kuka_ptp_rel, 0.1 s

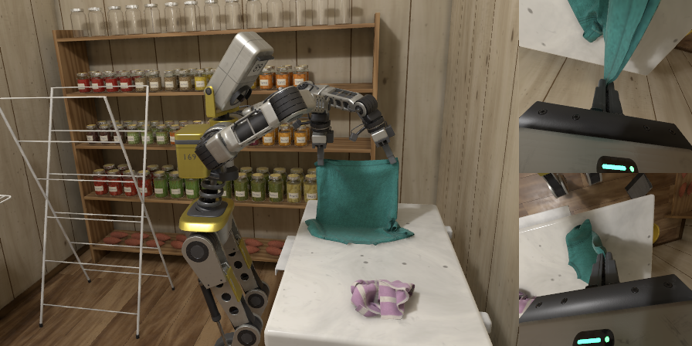R joints 124 19 -107 103 -58 69 81, 379 6 1093, 1 17 -99, 8 98 17, 2. L joints 114 0 -115 55 -76 66 -131, 622 -8 1102, 44 -4 -90, 8 100 0, 2. Torso joints 437. Base. Camera 388 -1528 1535, -14 94 -30, 99 13 -4

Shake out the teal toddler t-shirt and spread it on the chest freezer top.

R: PTP_REL {A1 -1.35, A2 -1.08, A3 -0.41, A4 -0.14, A5 -1.32, A6 -2.51, A7 0.79}
R: GRIP(0.0)
L: PTP_REL {A1 -0.60, A2 1.73, A3 -0.59, A4 1.74, A5 -0.62, A6 -1.05, A7 0.20}
L: GRIP(0.8)
